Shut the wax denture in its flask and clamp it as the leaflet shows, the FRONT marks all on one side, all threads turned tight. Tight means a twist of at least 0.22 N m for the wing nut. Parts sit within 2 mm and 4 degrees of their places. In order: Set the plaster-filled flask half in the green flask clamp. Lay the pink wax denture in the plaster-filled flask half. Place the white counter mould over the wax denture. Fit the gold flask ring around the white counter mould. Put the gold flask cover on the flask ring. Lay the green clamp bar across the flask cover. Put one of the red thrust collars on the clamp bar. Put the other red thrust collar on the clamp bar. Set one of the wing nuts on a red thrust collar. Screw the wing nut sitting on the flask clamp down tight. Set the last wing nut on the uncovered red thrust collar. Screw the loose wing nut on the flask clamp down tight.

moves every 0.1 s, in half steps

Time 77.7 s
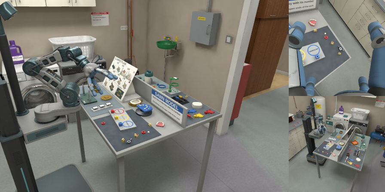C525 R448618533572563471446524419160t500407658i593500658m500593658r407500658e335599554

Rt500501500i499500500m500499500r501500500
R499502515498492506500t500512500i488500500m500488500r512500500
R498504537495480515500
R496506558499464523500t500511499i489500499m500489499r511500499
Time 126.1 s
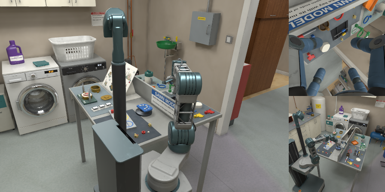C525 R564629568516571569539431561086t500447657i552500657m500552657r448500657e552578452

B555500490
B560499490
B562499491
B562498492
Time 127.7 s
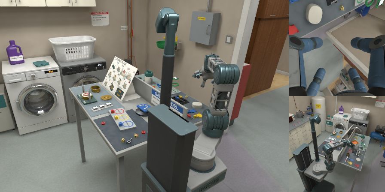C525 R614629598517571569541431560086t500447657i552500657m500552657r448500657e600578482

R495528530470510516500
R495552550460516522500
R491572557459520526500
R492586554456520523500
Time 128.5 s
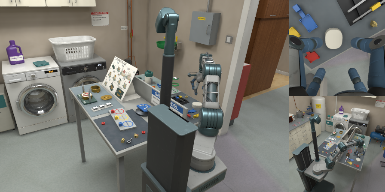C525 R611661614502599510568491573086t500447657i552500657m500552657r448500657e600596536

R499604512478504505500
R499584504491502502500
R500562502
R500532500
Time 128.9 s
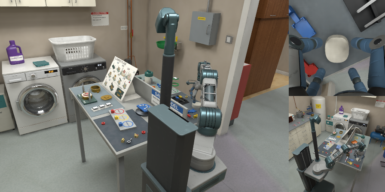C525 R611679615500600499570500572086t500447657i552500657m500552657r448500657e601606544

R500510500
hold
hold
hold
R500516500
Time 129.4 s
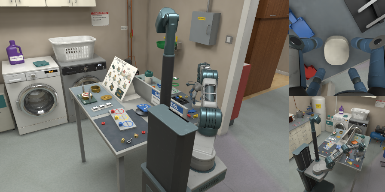C525 R611680615500600500570500572086t500447657i552500657m500552657r448500657e601606544

R498534500
R498542500
R500536498
R500520498
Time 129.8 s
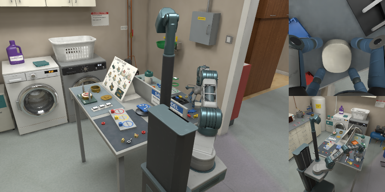C525 R611688615500600500570500572086t500447657i552500657m500552657r448500657e601607545

R500506500
hold
Rt500505500i495500500m500495500r505500500
hold
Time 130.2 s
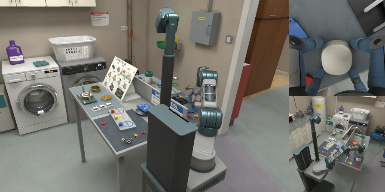C525 R611689615500600500570500572082t500450657i550500657m500550657r449500657e601607545

Rt500505500i495500500m500495500r505500500
Rt500505500i495500500m500495500r505500500
Rt500505500i495500500m500495500r505500500
Rt500505500i495500500m500495500r505500500
Rt500502499i496500499m500496499r504500499
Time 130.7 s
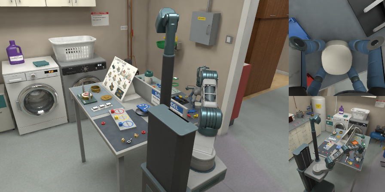C525 R611689615500600500570500572072t500455657i545500657m500545657r454500657e601607545

Rt500506498i489500497m500489497r511500497
Rt500511497i482500495m500481495r518500495
Rt500512497i481500495m500480495r520500495
Rm500481495r519500495
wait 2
R500480500
R500456500
R498432498502500500500
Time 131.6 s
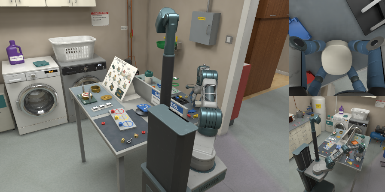C525 R611684615500600500570500572070t500456657i544500657m500545657r455500657e601606545

R495418497504498499500
R489408493517496498500
R481402492530494496500
R475400484545492494500
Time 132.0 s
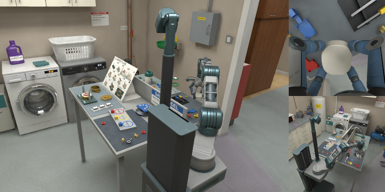C525 R609666614501599512568490573070t500456657i544500657m500545657r455500657e599595535

R466404480558490491500
R454410475560486487500
R447414472552484487500
R439422472533482489500
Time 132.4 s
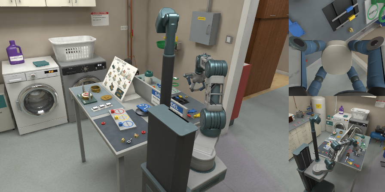C525 R600646611506586551558456568070t500456657i544500657m500545657r455500657e596580506

R432430472516480493500
R424438472512476494500
R424448473514476493500
R434460473520480492500
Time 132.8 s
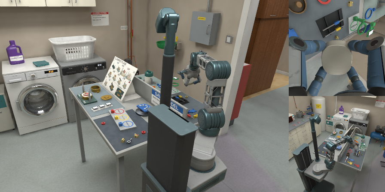C525 R585633605502579562544444570070t500456657i544500657m500545657r455500657e594578494

R451474481524488493500
R474488488517494496500
R491496496
hold
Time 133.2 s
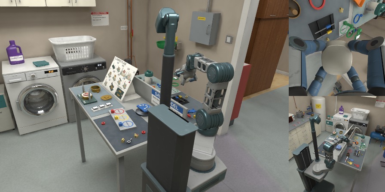C525 R578629603500571571538434565070t500456657i544500657m500545657r455500657e595578487

hold
hold
B497500500
B488500500
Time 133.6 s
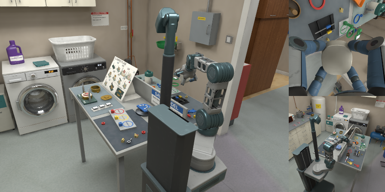C525 R578630603500571571538435565070t500456657i544500657m500545657r455500657e594578487

B476500500
B464500500
B454500500
B446500501
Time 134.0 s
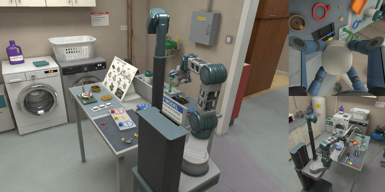C525 R565630595500571571538435566070t500456657i544500657m500545657r455500657e582578479

B440500501
B437500501
B438500501
B441500501
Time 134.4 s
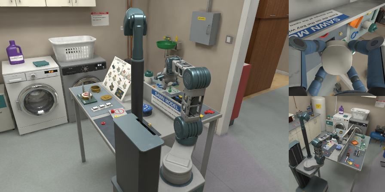C525 R541629580500571571538435566070t500456657i544500657m500545657r455500657e559578465

B446500501
B454500501
B464500501
B475500500
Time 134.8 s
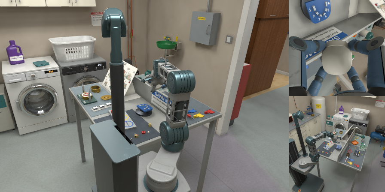C525 R524629569500571571538435566070t500456657i544500657m500545657r455500657e542578453

B488500500
B496500498
B497500493
B493500486
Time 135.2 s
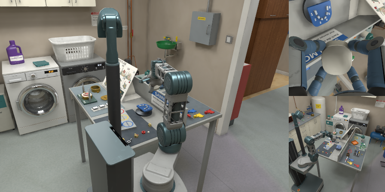C525 R522630567500571571538435565070t500456657i544500657m500545657r455500657e539578451

B489500479
R500498498 B486500472
B483501465
R502498498 B480501459
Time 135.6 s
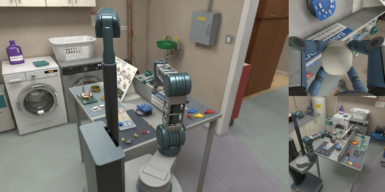C525 R530629562506571570544435562070t500456657i544500657m500545657r455500657e537578445

B477501454
B474501449
R500500500 B471502443
B468502438
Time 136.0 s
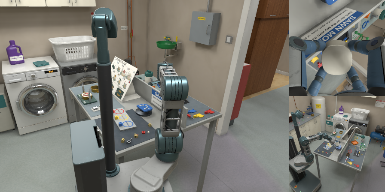C525 R542629553515571569551435556070t500456657i544500657m500545657r455500657e533578435

R502500498 B466502435
B465502432
B463503427
B461503423
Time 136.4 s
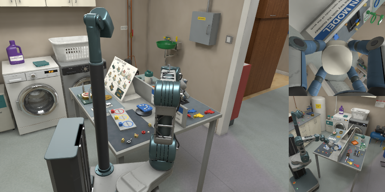C525 R560629534531571563563435542070t500456657i544500657m500545657r455500657e524578422

B460503422
B459503421
B458504419
B457504417
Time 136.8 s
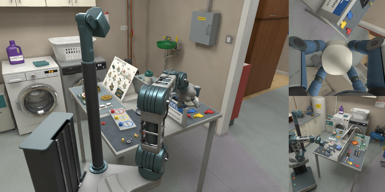C525 R573629510545571554571435525070t500456657i544500657m500545657r455500657e511578410

B457504418
B457504419
B458504419
B459504420
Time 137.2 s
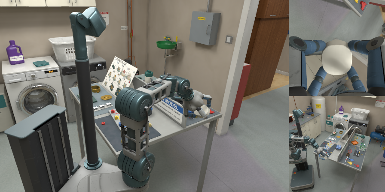C525 R579629482558571541576435506070t500456657i544500657m500545657r455500657e494578402

B459504422
B460503425
B462503428
B464503430
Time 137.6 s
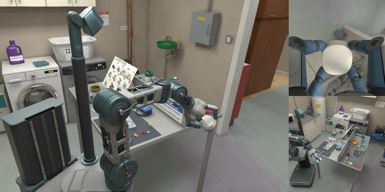C525 R579629459565571528575435491070t500456657i544500657m500545657r455500657e477578398

B466503432
B468503438
B470503443
B472502449
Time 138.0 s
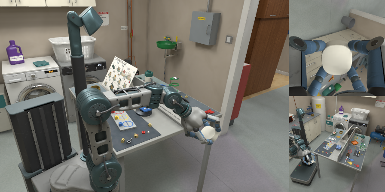C525 R574629434570571512571435473070t500456657i544500657m500545657r455500657e463578398

B475502455
B479502460
R502500501 B482502465
R502500501 B484501472
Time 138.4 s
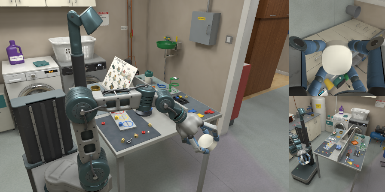C525 R568629420571571503567435464070t500456657i544500657m500545657r455500657e453578399

R499498502 B487501478
B491501484
R500500500 B495501488
hold
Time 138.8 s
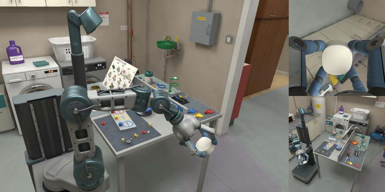C525 R565629416571571499565435461070t500456657i544500657m500545657r455500657e449578401

hold
hold
hold
hold
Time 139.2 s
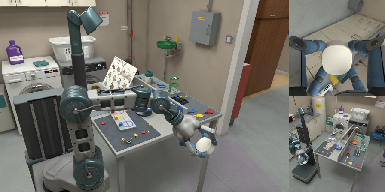C525 R565629416571571499565435461070t500456657i544500657m500545657r455500657e449578401

hold
hold
hold
hold
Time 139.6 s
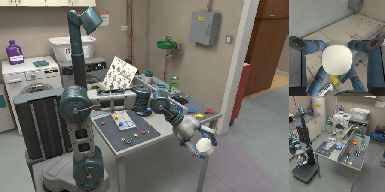C525 R565629415571571499565435460070t500456657i544500657m500545657r455500657e449578401

B499500500
B496500500
B492500501
B487500503
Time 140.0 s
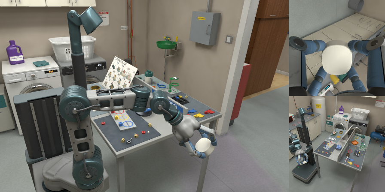C525 R564629416571571498564435460070t500456657i544500657m500545657r455500657e448578402

B482500504
B477500506
B472500507
B468499508
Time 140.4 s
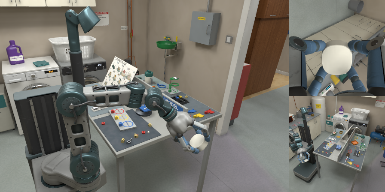C525 R560629422571571498564435460070t500456657i544500657m500545657r455500657e443578410

B464499509
B460499509
B456499507
B453498507
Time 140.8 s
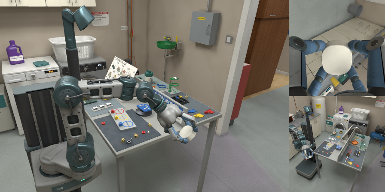C525 R550629439571571498565435460070t500456657i544500657m500545657r455500657e434578425

B449498506
B445498504
B442498502
B439498502
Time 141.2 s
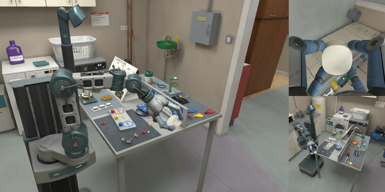C525 R537629462571571499565435461070t500456657i544500657m500545657r455500657e422578446

B437498500
B434499499
B432499499
B430499499
